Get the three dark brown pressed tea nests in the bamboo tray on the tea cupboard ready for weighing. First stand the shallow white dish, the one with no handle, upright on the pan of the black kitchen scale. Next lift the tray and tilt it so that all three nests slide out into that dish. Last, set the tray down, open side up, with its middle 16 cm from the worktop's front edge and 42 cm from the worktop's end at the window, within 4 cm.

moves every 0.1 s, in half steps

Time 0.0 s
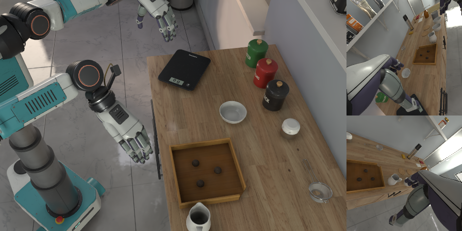C551 R476678372500600500580500441093t515490622i521603619m504605623r487605619l472601598e388633338 L487663467500600500420500559093t515510622i521397619m504395623r487394619l472399598e444669539

hold
R500504500 L500504500
R500516500e501518498 L500516500e506524494
R500532500e502536496 L500532500e509544491
R500546500e503548495 L500546500e510558490
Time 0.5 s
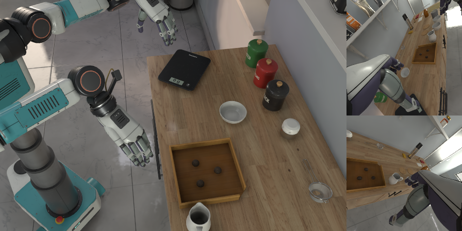C551 R476684372500600500580500441093t515490622i521603619m504605623r487605619l472601598e388637338 L487668467500600500420500559093t515510622i521397619m504395623r487394619l472399598e445675538

R500552500e503550495 L500554500e509568487
R498550499e503548495 L498550499e508562489
R498546499e503546495 L498546499e507554490
R500542500e505544496 L500542500e507550492
R499538502e505542496 L499538502e507546492
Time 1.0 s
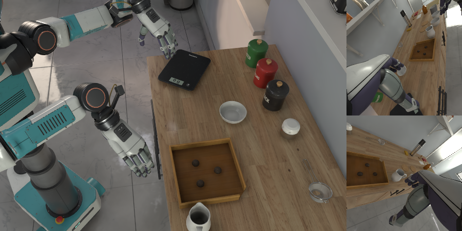C551 R476697372500600500580500440093t515490622i521603619m504605623r487605619l472601598e389650336 L487682467500600500420500559093t515510622i521397619m504395623r487394619l472399598e447691535

R499536502e505540496 L497536501e507546492
R498532499e502536496 L497534501e508542493
R498522499e502532496 L500522500e508528498
L499508502e505512498
hold
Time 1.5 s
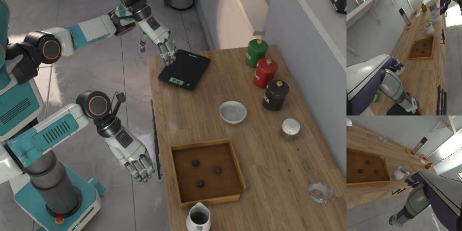C551 R476703372500600500580500440093t515490622i521603619m504605623r487605619l472601598e390659336 L487688467500600500420500559093t515510622i521397619m504395623r487394619l472399598e449701534

L497498501
hold
hold
hold
Lt500504500i500494498m500497499r500499500
Lt500513496i500488494m500489494r500494497l500497498
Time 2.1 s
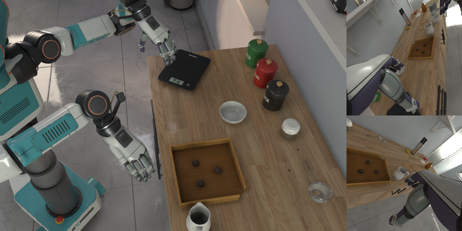C551 R476703372500600500580500441093t515490622i521603619m504605623r487605619l472601598e390659336 L487688467500600500420500559093t515511622i521395619m504394623r487394619l472399598e449700533

Lt500521489i500476484m500480487r500482489l499491494
Lt501521486i500480485m500479485r500481487l498484487
Lt499515487i500486486m500484486r500483486l498484485
Lt500508491i500499495r500491490l498487485
Li500498496r500496495
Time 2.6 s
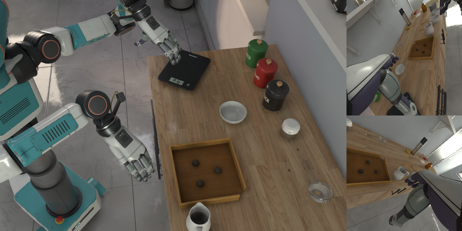C551 R476703372500600500580500441093t515490622i521603619m504605623r487605619l472601598e390659336 L487688467500600500420500559093t515537606i521371601m504369604r487371603l469380582e449700533

Lr500497496l499496494
L503502499t500499500i500502502m500503502r500504504l501503504
L521512495t500495504i500505505m500505505r500506505e493490510
L544524490t499494504e491486513
L566536488i500505504m500505504r500505504l501504505e496486507
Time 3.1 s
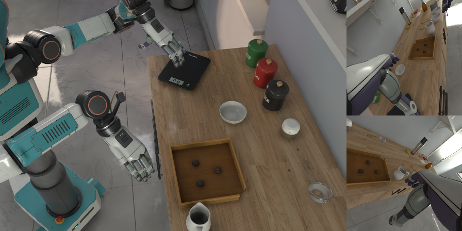C551 R476703372500600500580500441093t515490622i521603619m504605623r487605619l472601598e390659336 L492690466500600500420500560093t515533608i521374604m504372607r487375606l470380582e448699535

L579544484t500495502i500505504m500505504e500482504
L583548481t500496504m500505504e502466505
L581546481t500492505i500504502m500503501e500434509
Re500500500 L571540486t500499501i500501501m500501501e489390517
L562532491t500496502i500502501m500501500e483356507
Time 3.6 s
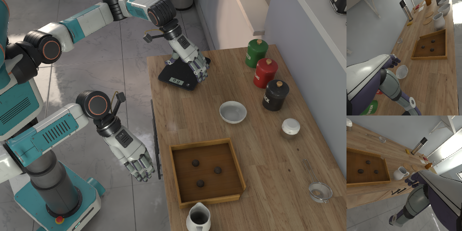C551 R476703372500600500580500440093t515490622i521603619m504605623r487605619l472601598e390659336 L513703462499600501420499560093t515526613i521380608m504378611r487378609l470383586e447681538

L560532490t501487507i500507504m500504502e496368482
L571538482t500498501i500501500m500500501e520402454
L581544481t500505498i500497498
L586548481i500495498
L586548481
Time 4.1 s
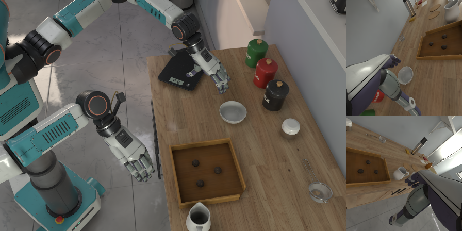C551 R476703372500600500580500440093t515490622i521603619m504605623r487605619l472601598e390659336 L533714458499600501420499560093t515525614i521380608m504378612r487378609l470383586e453657525

L584546480
L584546480
L580544482
L574542486
L557532488
